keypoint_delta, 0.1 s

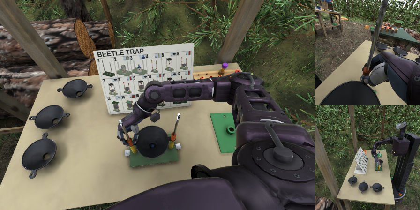R -98 498 169, 3 86 -51, -99 -3 -12, 10, tips 13 26 104, 20 48 105, 5 50 105, -8 36 47, -18 35 43. Base. Camera 634, 0 84 55, 100 0 0

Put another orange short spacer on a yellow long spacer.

R500500500490499499510500501t500504499i500497499m500497499r500500500l500500500 B500500500
